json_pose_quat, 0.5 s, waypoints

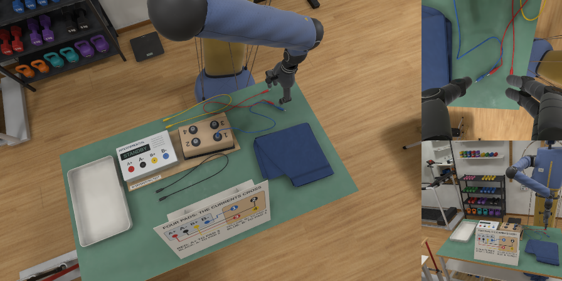R 542 151 137, 0 0 -100, -96 -28 0, 69, tips 0 -53 176, 15 37 166, -15 39 168. Base. Camera 1032 -166 1047, -30 0 -95, 9 100 -3
{"arm": {"position": [0.542, 0.151, 0.137], "rotation": [0.002, 0.799, -0.601, -0.002], "gripper": 0.069, "thumb": [0.000, -0.053, 0.176], "index": [0.015, 0.037, 0.166], "middle": [-0.015, 0.039, 0.168]}, "base": [0.000, 0.000, 0.000]}

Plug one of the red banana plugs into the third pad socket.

{"arm": {"position": [0.522, 0.153, 0.121], "rotation": [0.001, 0.802, -0.598, -0.002], "gripper": 0.032, "thumb": [0.000, -0.031, 0.158], "index": [0.015, 0.022, 0.160], "middle": [-0.015, 0.023, 0.160]}}
